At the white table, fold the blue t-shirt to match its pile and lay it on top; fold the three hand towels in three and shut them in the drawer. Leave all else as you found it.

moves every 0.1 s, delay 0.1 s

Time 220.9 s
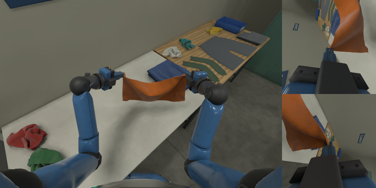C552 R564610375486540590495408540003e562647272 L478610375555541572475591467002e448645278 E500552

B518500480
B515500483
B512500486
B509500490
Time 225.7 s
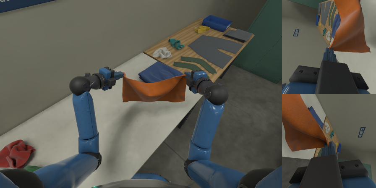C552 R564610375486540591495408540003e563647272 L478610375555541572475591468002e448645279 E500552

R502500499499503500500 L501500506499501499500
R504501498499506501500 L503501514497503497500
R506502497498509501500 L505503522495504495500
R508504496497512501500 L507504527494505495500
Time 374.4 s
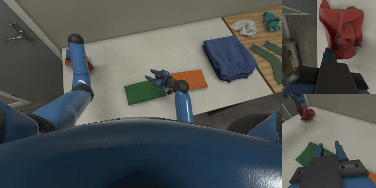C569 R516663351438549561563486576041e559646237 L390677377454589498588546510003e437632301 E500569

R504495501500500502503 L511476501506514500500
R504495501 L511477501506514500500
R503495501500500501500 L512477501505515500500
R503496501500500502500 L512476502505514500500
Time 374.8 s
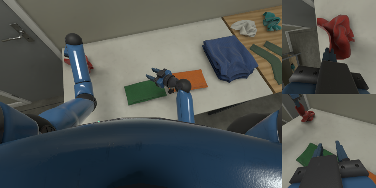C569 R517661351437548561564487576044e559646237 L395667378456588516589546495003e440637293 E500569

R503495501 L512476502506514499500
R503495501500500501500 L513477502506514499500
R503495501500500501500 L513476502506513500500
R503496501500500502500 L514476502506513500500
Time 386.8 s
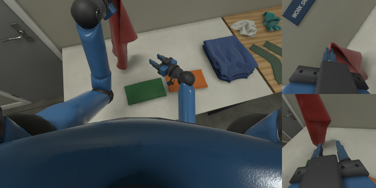C569 R521644365444534575580500560047e558647245 L475578393511533594555576466003e461630304 E500569

R494499506501503500500 L503499506501488497500
R494499506500503500500 L504499506501487497500
R494499507500503500500 L504499505501487497500
R493499507500503500500 L504499505501488497500
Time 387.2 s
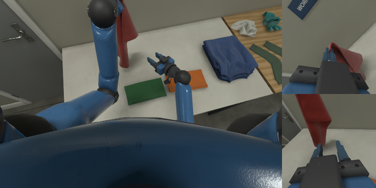C569 R519644368447534578583500556047e558647246 L476578395495532595564574479003e467629303 E500569

R493498506501503500500 L503499505500488497500
R493498506501503500500 L503499505500487497500
R492498506501503501500 L504500505500487497500
R492499506500503501500 L505500506500487497500
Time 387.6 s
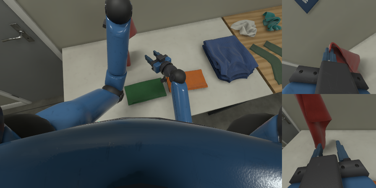C569 R515643371451533581585500552047e558647249 L478578398478533592570571491003e474626305 E500569

R492499507500503500500 L505499506500487497500
R491498507501503500500 L505500506500487497500
R491498507501503500500 L504500505499487497500
R491498507500504500500 L504500505499487497500
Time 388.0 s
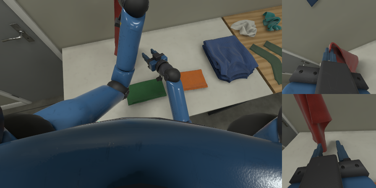C569 R512643374455532583588499548047e558647252 L480578401462535586574567506003e480621308 E500569

R490498507500503500500 L505500505500487497500
R490498507501503501500 L505500505500487496500
R491498507501503501500 L506499505500487497500
R491498506500502500500 L506499505500488497500
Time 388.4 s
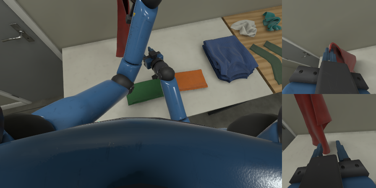C569 R507642378459531586590500543047e557647255 L482578403447537577574564520003e486615312 E500569

R492498505500502500500 L505500504500490497500
R494499504500502500500 L503500503500492498500
R496499503 L502499501500495499500
L501499500
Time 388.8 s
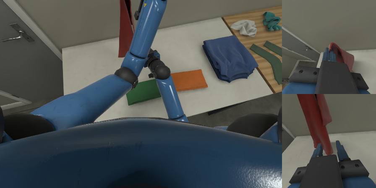C569 R505642380461531587591500541047e556647258 L484578404439539569573562529003e489610314 E500569

L500499500500499500500
hold
hold
hold
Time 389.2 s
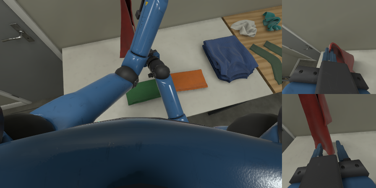C569 R504641380461531587591500541047e555647258 L484578405439539569573562530003e489609315 E500569

hold
hold
hold
hold
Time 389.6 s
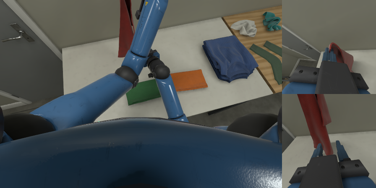C569 R505642380461531587591500541047e556647258 L484578405439539569573562530003e489609315 E500569

hold
hold
hold
hold
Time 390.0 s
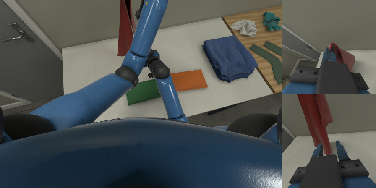C569 R505642380461531587591500541047e556647258 L484578405439539569573562530003e489609315 E500569

hold
hold
hold
hold
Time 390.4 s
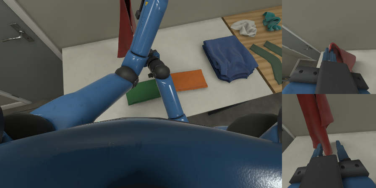C569 R505642380461531587591500541047e556647258 L484578405439539569573562530003e489609315 E500569

hold
hold
hold
hold
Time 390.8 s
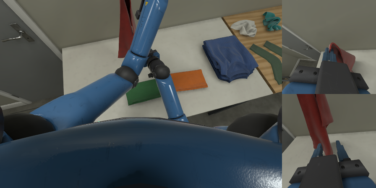C569 R505642380461531587591500541047e556647258 L484578405439539569573562530003e489609315 E500569

hold
hold
hold
hold
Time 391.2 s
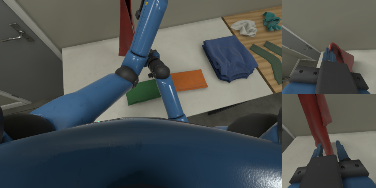C569 R505642380461531587591500541047e556647258 L484578405439539569573562530003e489609315 E500569

hold
hold
hold
hold
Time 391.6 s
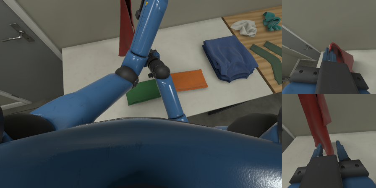C569 R505642380461531587591500541047e556647258 L484578405439539569573562530003e489609315 E500569

hold
hold
hold
hold
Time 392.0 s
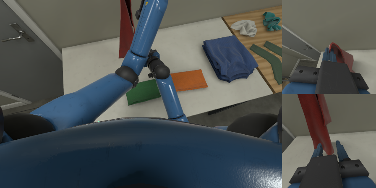C569 R505642380461531587591500541047e556647258 L484578405439539569573562530003e489609315 E500569

hold
hold
hold
hold
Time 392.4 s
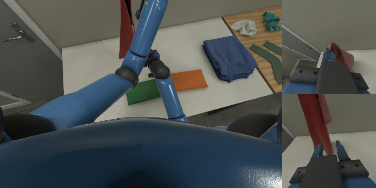C569 R505642380461531587591500541047e556647258 L484578405439539569573562530003e489609315 E500569

hold
hold
hold
hold
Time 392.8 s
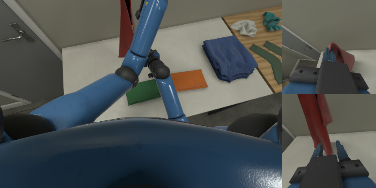C569 R505642380461531587591500541047e556647258 L484578405439539569573562530003e489609315 E500569

hold
hold
hold
hold
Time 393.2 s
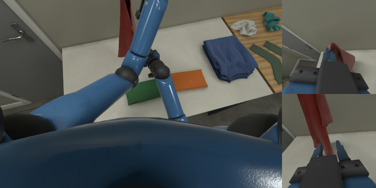C569 R505642380461531587591500541047e556647258 L484578405439539569573562530003e489609315 E500569

hold
hold
hold
hold
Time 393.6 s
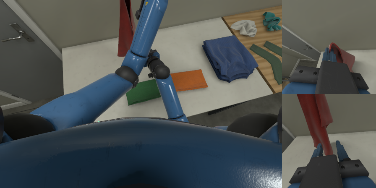C569 R505642380461531587591500541047e556647258 L484578405439539569573562530003e489609315 E500569

hold
hold
hold
hold
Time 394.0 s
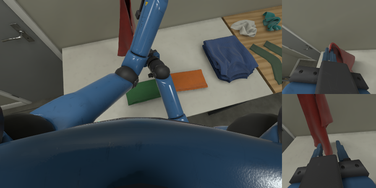C569 R505642380461531587591500541047e556647258 L484578405439539569573562530003e489609315 E500569

hold
hold
hold
hold
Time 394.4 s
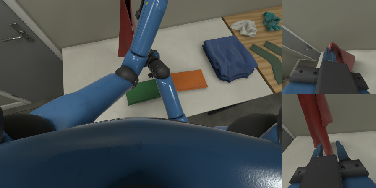C569 R505642380461531587591500541047e556647258 L484578405439539569573562530003e489609315 E500569

hold
hold
hold
hold
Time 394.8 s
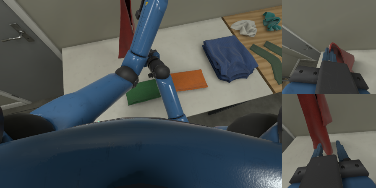C569 R505642380461531587591500541047e556647258 L484578405439539569573562530003e489609315 E500569

hold
hold
hold
hold
hold
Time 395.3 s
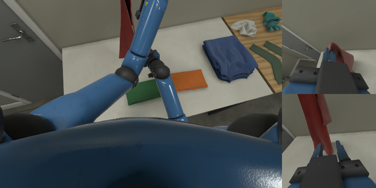C569 R505642380461531587591500541047e556647258 L484578405439539569573562530003e489609315 E500569

hold
hold
hold
hold
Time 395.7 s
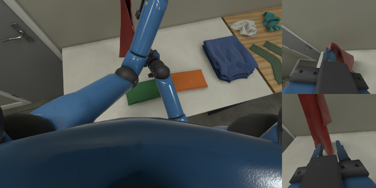C569 R505642380461531587591500541047e556647258 L484578405439539569573562530003e489609315 E500569

hold
hold
hold
hold
